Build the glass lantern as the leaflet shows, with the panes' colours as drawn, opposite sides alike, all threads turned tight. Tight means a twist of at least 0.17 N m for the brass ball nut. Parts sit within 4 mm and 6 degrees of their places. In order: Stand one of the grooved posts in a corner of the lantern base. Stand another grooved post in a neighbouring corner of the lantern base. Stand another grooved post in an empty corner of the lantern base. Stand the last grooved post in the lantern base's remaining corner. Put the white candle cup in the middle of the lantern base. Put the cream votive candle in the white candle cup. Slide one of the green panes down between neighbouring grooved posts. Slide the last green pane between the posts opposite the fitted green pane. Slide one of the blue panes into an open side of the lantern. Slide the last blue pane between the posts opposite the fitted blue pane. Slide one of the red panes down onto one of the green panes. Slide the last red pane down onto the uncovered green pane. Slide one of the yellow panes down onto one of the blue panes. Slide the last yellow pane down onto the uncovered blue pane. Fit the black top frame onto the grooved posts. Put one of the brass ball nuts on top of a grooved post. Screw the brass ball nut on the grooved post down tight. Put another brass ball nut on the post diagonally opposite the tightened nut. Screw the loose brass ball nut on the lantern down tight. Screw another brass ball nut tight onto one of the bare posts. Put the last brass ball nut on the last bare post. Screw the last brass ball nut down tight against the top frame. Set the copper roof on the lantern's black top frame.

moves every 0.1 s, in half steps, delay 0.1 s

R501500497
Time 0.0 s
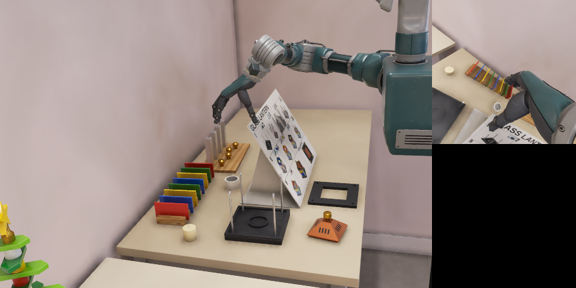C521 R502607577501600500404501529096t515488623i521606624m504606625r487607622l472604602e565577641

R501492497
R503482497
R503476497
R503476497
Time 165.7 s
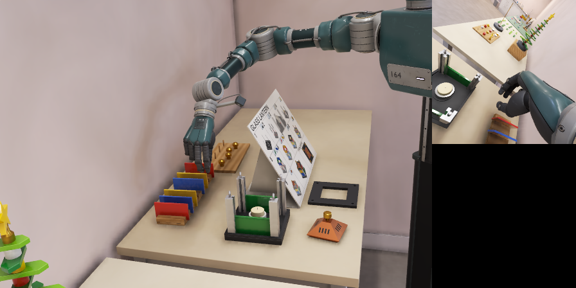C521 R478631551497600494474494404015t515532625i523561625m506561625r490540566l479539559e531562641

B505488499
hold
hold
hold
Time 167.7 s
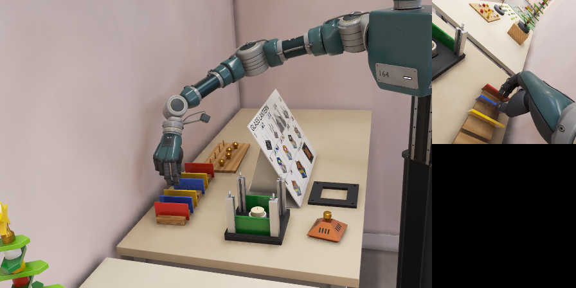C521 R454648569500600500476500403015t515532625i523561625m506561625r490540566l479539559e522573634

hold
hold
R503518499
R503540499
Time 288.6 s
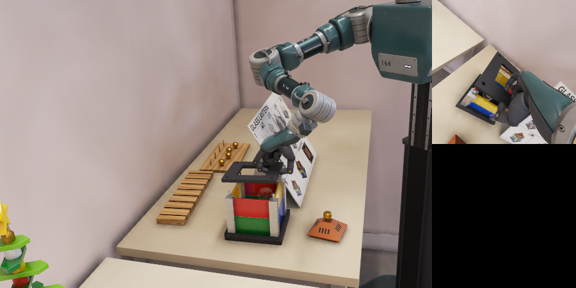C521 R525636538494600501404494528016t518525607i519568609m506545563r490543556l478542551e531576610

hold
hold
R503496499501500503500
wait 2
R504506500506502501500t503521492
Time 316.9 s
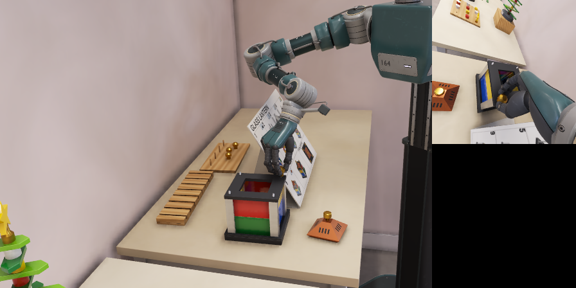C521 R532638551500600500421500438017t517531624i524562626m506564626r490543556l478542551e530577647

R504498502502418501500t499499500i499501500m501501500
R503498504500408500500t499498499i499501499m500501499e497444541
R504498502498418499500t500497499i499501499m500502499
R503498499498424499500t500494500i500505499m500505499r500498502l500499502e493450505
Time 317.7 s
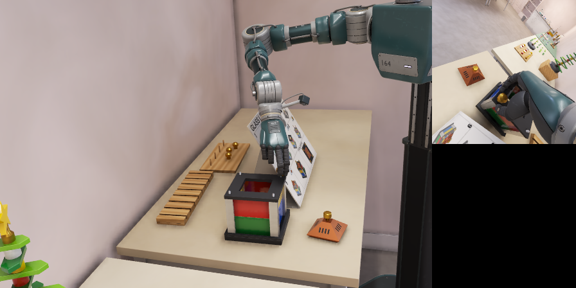C521 R532637552500600501513501401032t515524624i523570625m507571625r490540560l478540555e528562652

R502498496500426500500r500500504l501498503e503556477
R503498499498418499500l501499503e504564466
R503500499500408500500r500500502
R503500499499398502500
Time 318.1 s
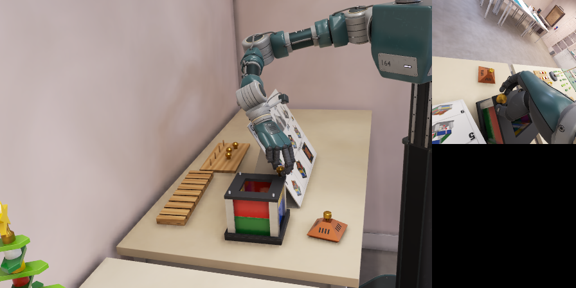C521 R531637552500600500564500423030t515524624i523569625m506570625r490540565l479539559e528572644

R504500497500390500500
R502500496502388501500i500499500m500498500
R502498496501390503500t500504500i500495500m500495500e504488394
R503498499501390503500
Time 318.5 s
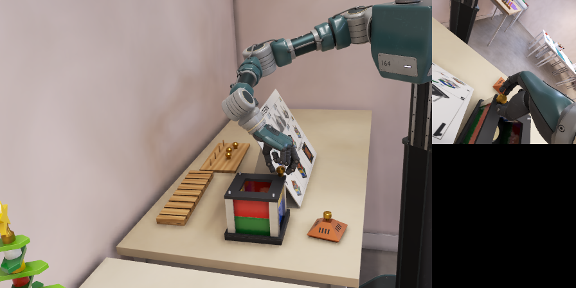C521 R531638551501600500598499482030t515524624i523569625m506569625r490540566l479539559e528574628

R502498501501388503500i500495500m500495500
R500498500501392503500t500503500i500495500m500495500e515482420
R500498500503426504500t500499500i500495500m500495500
R500498500503468504500i500499500m500495500
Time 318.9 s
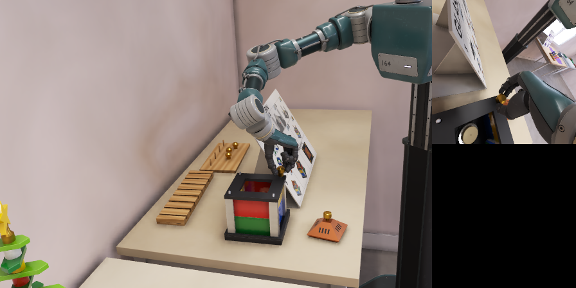C521 R532637551502600499577499564020t515528624i524564626m506562626r490540566l479539559e530570608

Rt500507498i499495498m500498498
Rt501516496i499492497m500494497r500500497l500501498
R498500499501504503500t502523493i498488496m500490495
R500500500501536503500r500500497l501500497
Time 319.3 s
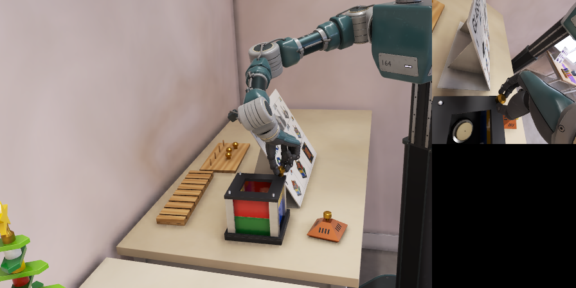C521 R532637551501600500573499569018t515529624i524562625m506561625r490541564l479539558e531570607

R499500502501580503500i498488496m500489495r500500497l501500498
R501500503500604500500t502518494m499490495r500500497l501500498e485510571
R501500503500610500500t503520493m499489495r500500497l500500498
R501500503500612500500t504521493r500500497l500500498
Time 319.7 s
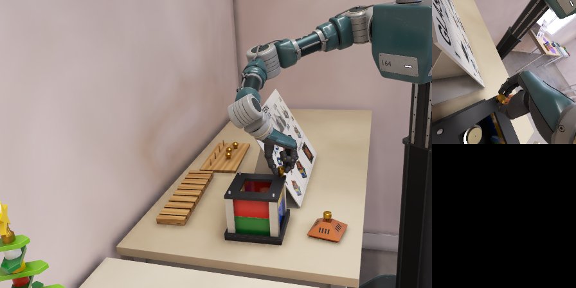C521 R532637551501600500598499519017t514530624i524562625m506561625r490540561l479539555e528573621

R501500503500612500500i498488496l500500498
R503500504500612500500r500501498l500501498e500496604
R503500504500610500500
R504498502500602500500
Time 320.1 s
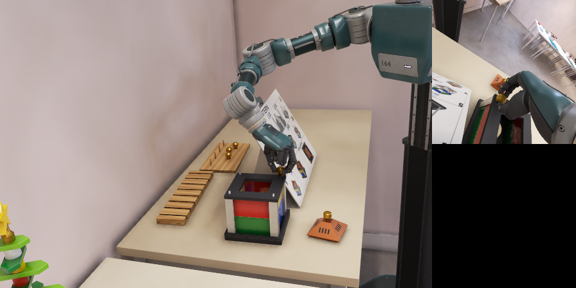C521 R531637551500600501581500442016t514530624i524562625m506561625r491541558l479540552e528573642

R505500503500594500500t505520494r499501499l500501499
R505500503500586500500
R505500503500580500500
R507500504500576500500t505520493r500501499e512512533
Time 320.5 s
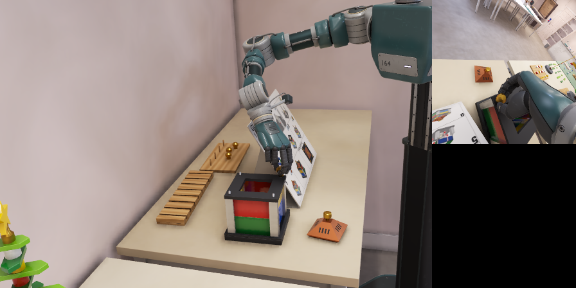C521 R531638551500600501535501406016t514530624i524562625m506561625r490542557l478541551e529570652

R510500503500576500500e519548528
R510500503500582500500e529582518
R508500502500590500500e535598502
R506500501499598502500e530590477
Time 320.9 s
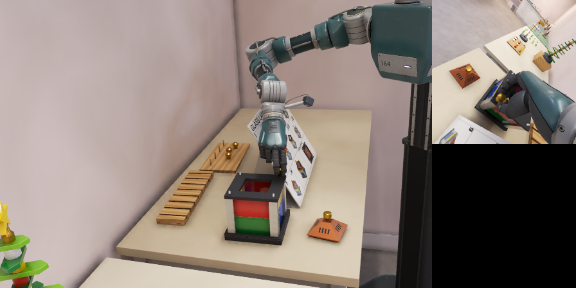C521 R531638551501600501471501404016t515531624i524563626m506561625r490542556l478541551e535584657

R507500499499604502500t504517495i498488496m500491496
R507498499499576502500t501507498i499495498m500496498
Rt499500500i499500500m500501500
R505498498500474500500t500499500i500501500m500501500
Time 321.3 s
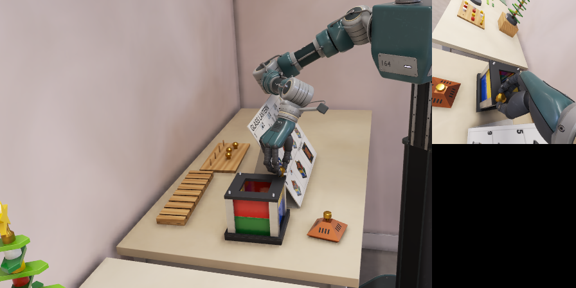C521 R531638552500600500422500438017t515530624i525564626m506561625r490542556l478541551e538594650

R505500498502424501500t500498500i500501500m500502500
R504500500500404500500t500498500i500502500m500502500e486442544
R504498500500404500500t500496500i500504500m500504500r500500501
R504498497498410499500i499504499m500505499r500498503l501498503
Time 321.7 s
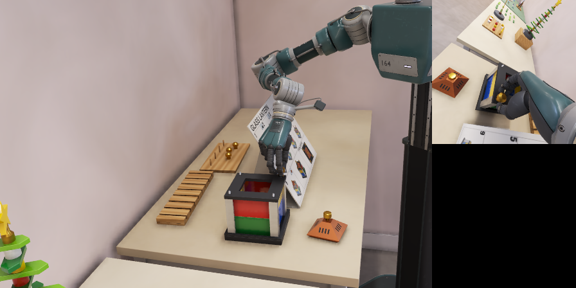C521 R532638552500600501455501411023t515528624i525566626m505565626r490542556l478541551e536587656

R504498497498414499500m501505499r500498506l500498505
R501496498497418501500i499501500m501502500r500499504
R501496498497416501500r500500502
R501498498500412500500i500499500r500500502l501500502
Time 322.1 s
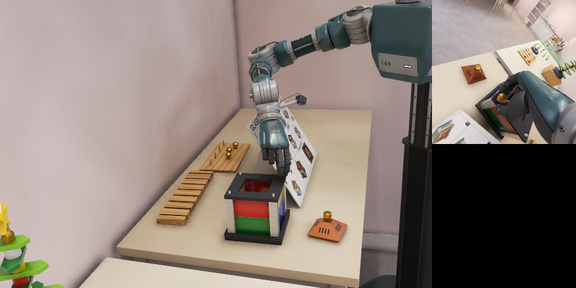C521 R532638552500600501517501401030t515525624i524570625m506570625r490540561l478539556e533580656

R502498496500406500500m500499500
R504500497500398500500r500500502e486502418
R504498497500392500500r500500502l500500502
R504498497500390500500r500500502
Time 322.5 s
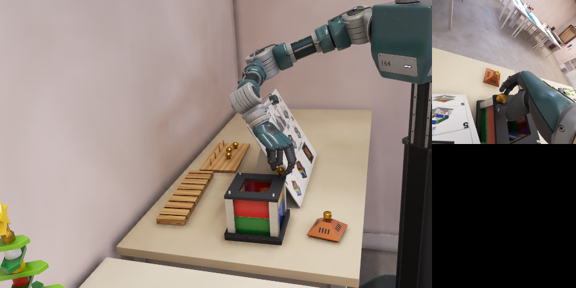C521 R531638551500600500582500442029t515525624i524569625m506569625r490541564l479539558e530581638

R503500499502388501500t500502500i500497500m500497500r500500502l500500502e498488391
R503500499501388503500t500503500i500496500m500495500
R503498499501388503500i500496500
R503500499501390503500t500503500i500495500m500495500e506462411
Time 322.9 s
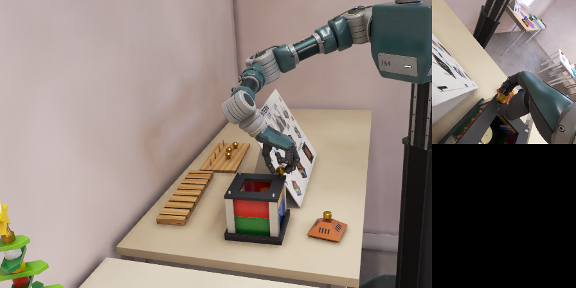C521 R531637551501600499598500520024t515527624i524566625m506566625r490540566l479539560e530578617

R503500499504402502500t500503500i500495500m500495500e503440425
R500498500504442502500t500498500i500499500m500495500
Rt500505499i499497499m500498499l500500499
Rt501513497i499492498m500495497r500500497l500500497
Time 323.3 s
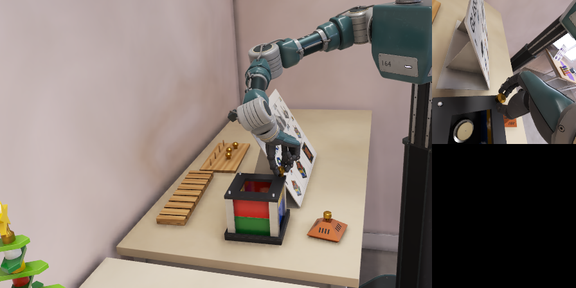C521 R532637551501600500572499569021t515528624i524565626m506562626r490541566l479539560e531571607

Rt502521493i498489496m499491495l501500497
R502500501501514503500i498489496r500500497
R501500503501554503500t503520493i498487496m500489495r500500497l501501497e493504530
R501498503499592502500
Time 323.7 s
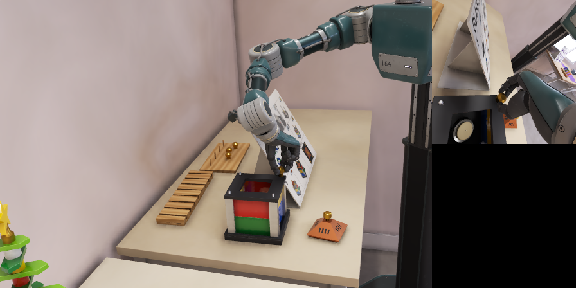C521 R532637551501600500578499563017t514531623i524563625m505561625r490540563l479539557e530571610

R501498503500608500500r500500497l500500498
R501500503500610500500t504520493r500500497l500500498e488512591
R503500504500612500500
R503498504500612500500r500501498l500501498
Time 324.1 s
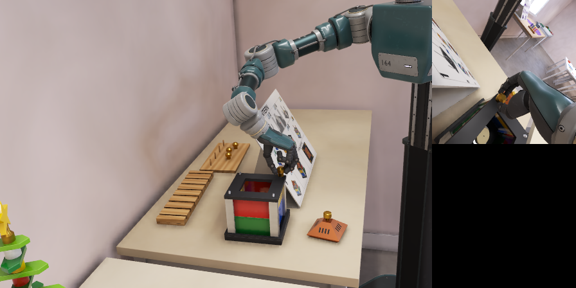C521 R531638551500600500600500491016t513531623i524563625m506561625r490540559l479540553e528574628

R503500504500612500500e503498603
R504500505500608500500
R505498503500598500500t505520493m499489496r499501499l500501499
R505500503500590500500
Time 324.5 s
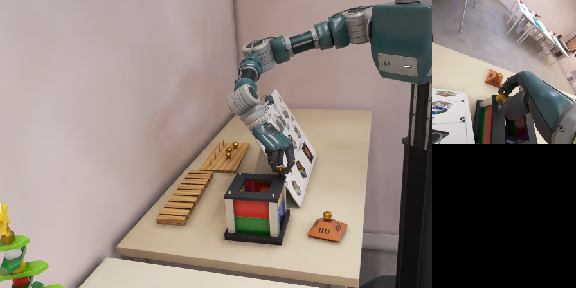C521 R531638551500600501563501422016t513531623i524563625m506562625r490541557l479541552e529572647

R505500503500584500500
R507500504498578499500t506520494r500501499
R508500502498574499500e514522530
R511500501500576500500e524564524
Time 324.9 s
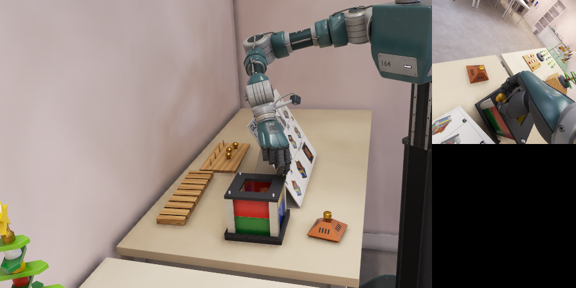C521 R531638551500600500509500400016t514531624i524563626m506561625r490542556l478542551e530572656

R509500500500586500500e533592510
R509500500500594500500e536600492
R507500499500602500500e528588467
R507500499499596502500t503513496i498491497m500493497
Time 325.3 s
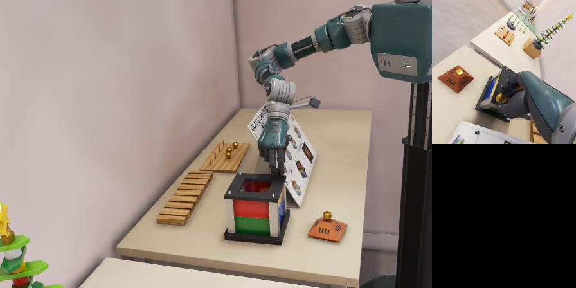C521 R531638552501600500456501410016t514531624i524563626m506561625r490543556l478542551e535586656

R507498499499560502500t500503499i500498499m500498499
R505498498502510501500t500499500i500501500m500501500
R505500498502452501500t500499500i500501500m500501500
R505500498500412500500t500498500i500501500m500502500
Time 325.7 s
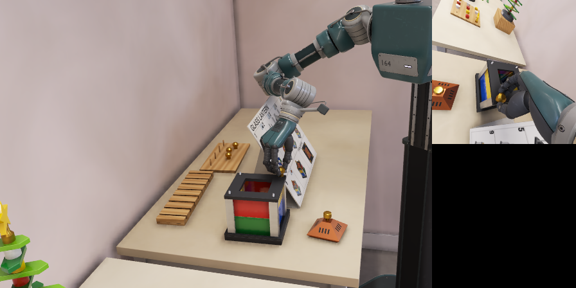C521 R532638552501600501426501433020t514529624i525565626m505563625r490543556l478542551e537593652

R504498500500402500500t500498500i500502500m500502500e482436543
R503498499497408501500t500495500i499505499m500505499r500499502l500499501
R503498499497414501500t501496500m501505499r500499504l500499503
R503498499498416499500i499502500l500499503
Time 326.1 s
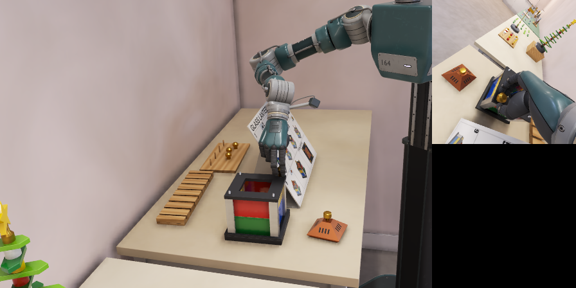C521 R532638552500600501485501401028t514526624i524569625m505568625r490542557l478541552e534582657

R499496497498416499500m501501500r500499506l501499506
R500498496498414499500i500499500m500499500
R502498496499410502500r500499505l501499504
R504498497499404502500r500500502
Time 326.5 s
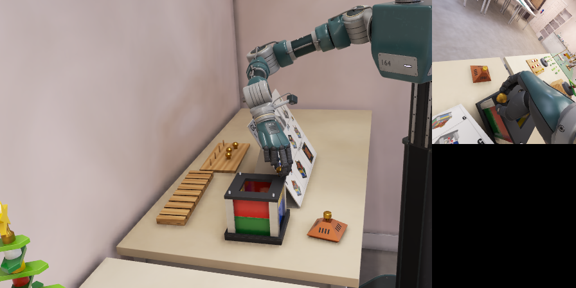C521 R531638551500600501546500411030t515524624i523569625m506570625r490541564l479540558e532581649

R503498499500396500500r500500501
R503498499500390500500e488494401
R504500497500388500500r500500501
R504498497502388501500t500504500i500496500m500496500
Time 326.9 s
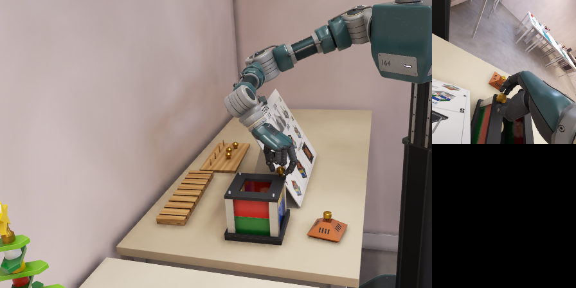C521 R531638551500600499595499468030t515524624i524569625m506569625r490540566l479539559e529580630

R503498499501390503500
R503500499501390503500i500496500m500496500e508474407
R503500499503388504500t500503500i500496500m500496500e505446412
R502498501503416504500t500503500i500496500m500496500e501442437
